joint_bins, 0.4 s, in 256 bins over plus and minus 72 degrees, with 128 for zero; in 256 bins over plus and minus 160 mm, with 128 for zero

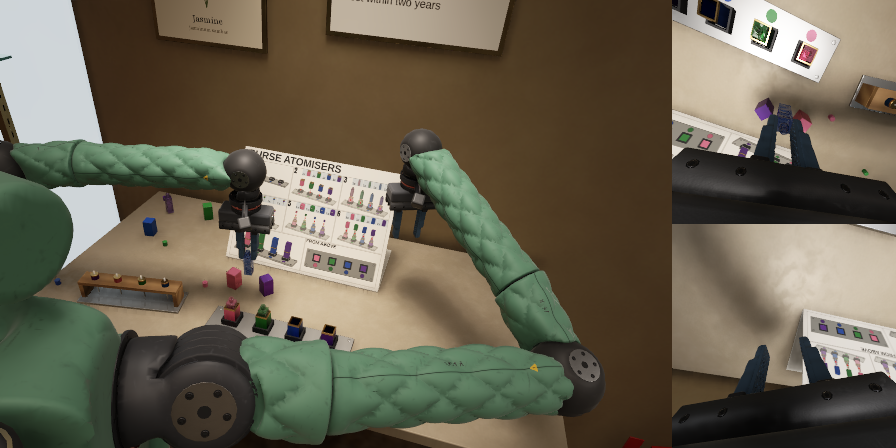R joints -24 82 45 114 91 -112 20, 529 -665 1032, 0 0 -100, 0 100 0, 40. L joints 96 0 -86 103 -84 93 -92, 535 -298 987, 0 1 -100, 27 96 1, 18. Torso joints 565. Base. Camera -342 -317 1638, 82 -17 -54, -16 -99 6

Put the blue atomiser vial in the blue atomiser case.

128 128 128 128 128 128 128 93 129 115 129 129 128 127 134 19 128 128 128 128
